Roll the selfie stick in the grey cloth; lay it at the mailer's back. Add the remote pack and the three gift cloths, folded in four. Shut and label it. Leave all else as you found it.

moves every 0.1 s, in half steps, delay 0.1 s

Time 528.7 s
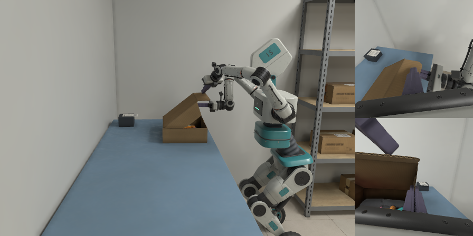C513 R523607792400499502502507600002e599552840 L543584781464562570589500546000e611544672

L500522500503492501500
L499522498503492501500
L499520498500494500500
L499518498500496500500
hold
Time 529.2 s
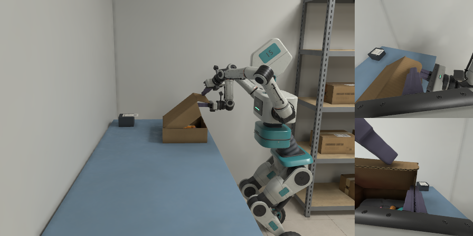C513 R523607792400499502502507600002e600552840 L543587781458558570586500551000e614542672

hold
hold
L497512499497498497500
L496516500497496497500
L496520500496494500500
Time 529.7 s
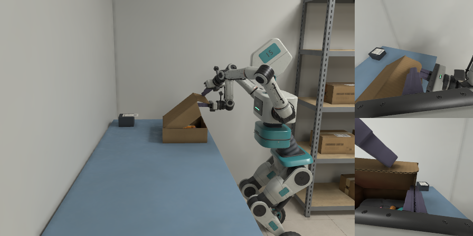C513 R523607792400499502502507600002e600552840 L543588780457558569585500553000e615541673

L495522498496494500500
L493524498497492497500
L493524498496490495500
L493524498494490496500
L493524498495490498500
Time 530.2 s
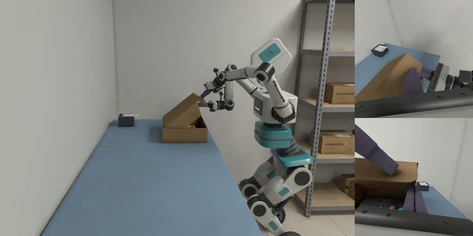C513 R523607792400499502502507600002e599552840 L541592781453560565581500559000e617538678

L491524499497490497500
L491522499496492495500
L490522497496494495500
L490524497497496497500
L489522498
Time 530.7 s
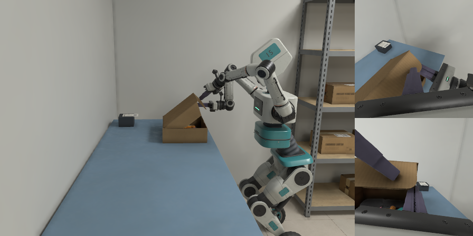C513 R524607792400499502502507600002e599552840 L539595781449561561577500564000e619536683

L489520498
L490518497
L493516498
hold
L497510499
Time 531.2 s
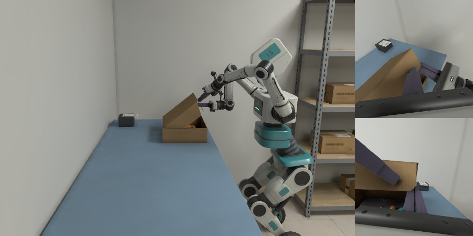C513 R523607792400499502502507600002e600552840 L537597780449561560576500564000e617537683

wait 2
L499508498
L501506497
L504504499
L506500498
L506498500
L504498499
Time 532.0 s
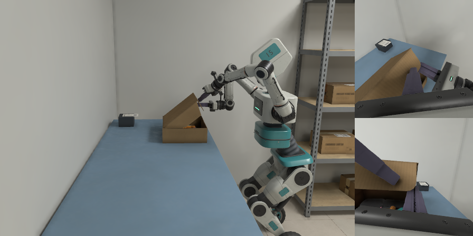C513 R523607792400500502502507600002e600552840 L538597780449562560576500564000e618536683

L504496499
L504496499
L502496499
L500498500
hold
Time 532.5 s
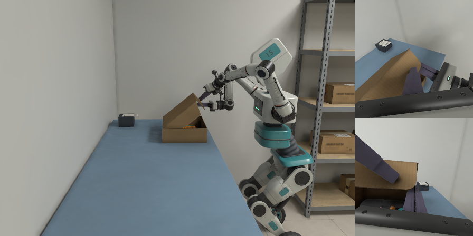C513 R523607792400500502502506600002e600552840 L539595780450562560576500564000e619536683

hold
R502498499501502502511
hold
hold
R500500500
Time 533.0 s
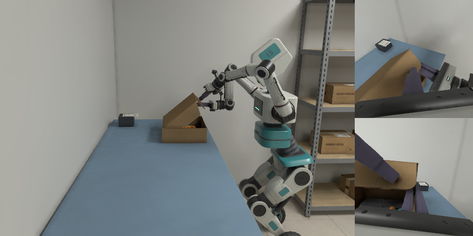C513 R524606792400499503503506600013e600552840 L539595780449562560576500565000e619536683

R500504500500500500516
hold
R500502500
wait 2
R504506500501498497500
R511514502502498495500e500508517
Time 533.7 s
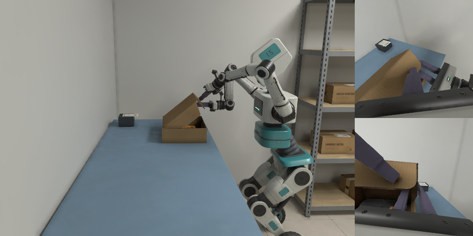C513 R524607792400499503503506600029e600552840 L539595780449562560576500565000e619536683

R518520504505498490500e500514528
R521526505506498487500e503508525
R522530507507498485500e509500518
R521532509506498481497e511506530
R518532515504496477500e519516557
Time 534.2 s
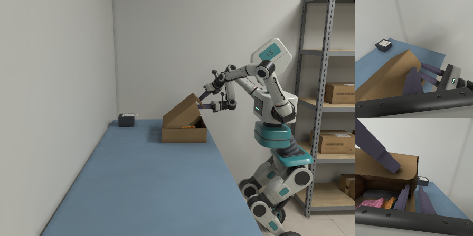C513 R529613793401511501501501600029e601554847 L539595780449562560576500564000e619536683

R513530523501494474496e532524580
R505516537500488477496e558536611
R497504550501482480500e583552632
R496498553502478482496e596558620
R494492547504478482500e594556593
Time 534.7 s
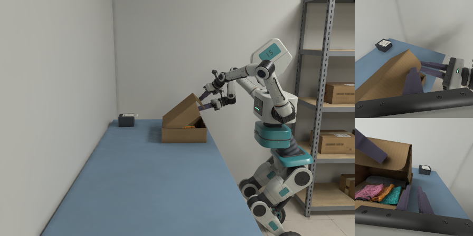C513 R531618803406532491490500600019e619565876 L539595780449562560576500565000e619536683

R491486533506476481496e579544563
R489480521506476481500e558524536
R486468514506474481500e539508518
R481462511506474481496e520502508
R477456508506474483500e499498498
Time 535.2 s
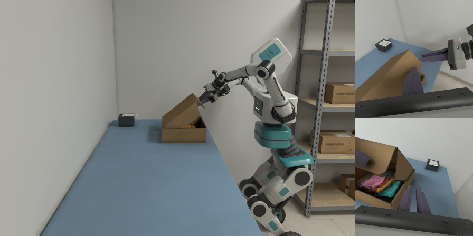C513 R528612810417549472467499595011e633572886 L539595780449562560576500565000e619536683

R476456505508474482500e482496492
R476460498510474481500e467494486
R476464492509472484497e456492478
R473464484510472486500
R468460478510472488497
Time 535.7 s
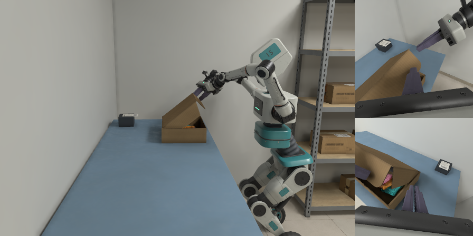C513 R521600811435564458445500583005e623569881 L539595780449562560576500565000e619536683

R466462470510472488500
R464468466510472488500
R466478466511474490500
R469488462510476492500
R471498455507482495500
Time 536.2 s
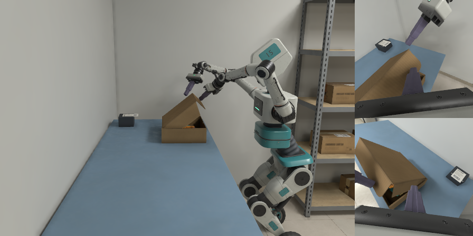C513 R512591802457575450425500566000e605563863 L539595780449562560576500565000e619536683

R470504447505486496500
R471508438505488496500
R474512435508488497500
R481512443506488498500
R488512455506488498500
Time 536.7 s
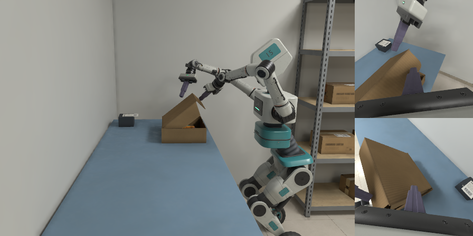C513 R505593785467580449416500554000e592564844 L539595780449562560576500565000e619536683

R496512472504492499500
R506514481
R510512492
R510510498
R506506498
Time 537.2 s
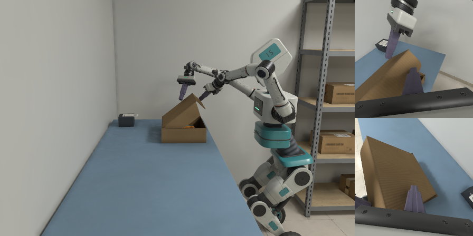C513 R505597779471581449413500550000e591565842 L539595780449562560576500565000e619536683

hold
hold
R501502502 L500504500
R504506500 L500508500
R506508500 L500512500
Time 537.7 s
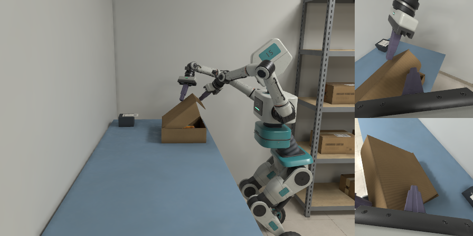C513 R506598779471581449413500550000e592565843 L539596780449562560576500564000e619536683

R507510502 L499514498
R507510502 L499516498
R507510502 L499516498
R507510502 L497516499
R507510502e505494507 L497516499
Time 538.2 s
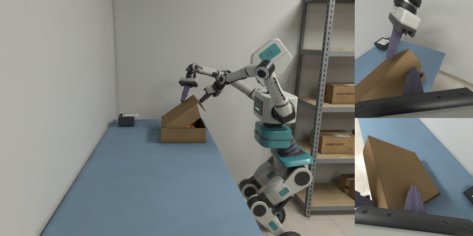C513 R508600779470581449413499550000e593565847 L539600780450562560577500564000e618536683

R507508502 L497514499
R507508502 L497514499
R509510501 L497516499
R509510501 L497514499
R509510501 L497512499
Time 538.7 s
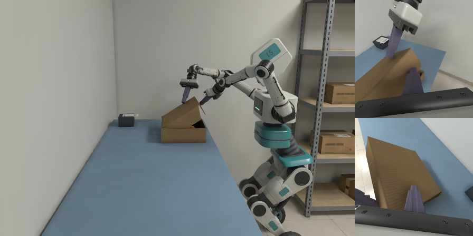C513 R510602779470581449413499550000e594564849 L540604780450562560577500564000e618536685

R509510501 L499512498
R511510500 L500514500
R511512500 L500512500
R509510501 L498508501
R506508500 L498504501
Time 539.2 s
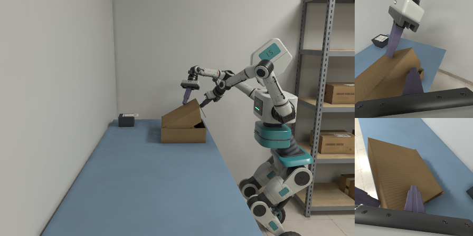C513 R511604779470581449414499550000e595565851 L541608780450562560577500564000e618536686

L497502499
R504504500
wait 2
R504504500 L496500500500498500500
R506506500 L496502500500496500500
R509508501 L494504500498494501500
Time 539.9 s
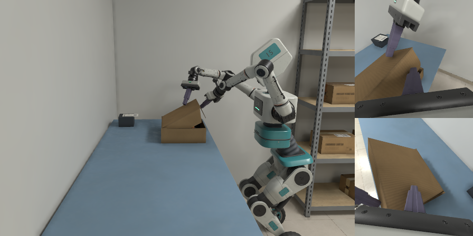C513 R512605779470581449414499550000e595565852 L541609780450563560576499565000e618535688

R511508500 L494506500498494501500
R511510500 L493508498498494501500
R511510500 L493508498497494499500
R511510500 L493508498
R511512500 L493506498500496500500
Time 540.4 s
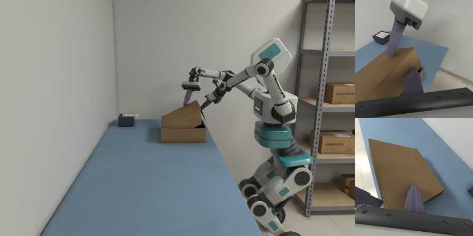C513 R513606780469580449414499550000e596565853 L541612780448565556573500568000e620534692

R511512500 L494508500500494500500
R511512500 L494506500498494501500
R513512500 L494506500498496501500
R513512500 L491506499500496500500
R511510500 L491504499500496500500
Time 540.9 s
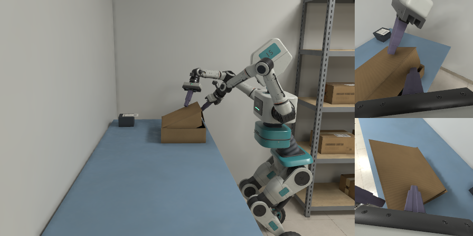C513 R514608780469580449414499551000e597566855 L541615780448566553571500570000e621533696

R511510500
L494498500
L494496500501498502500
hold
R506506500
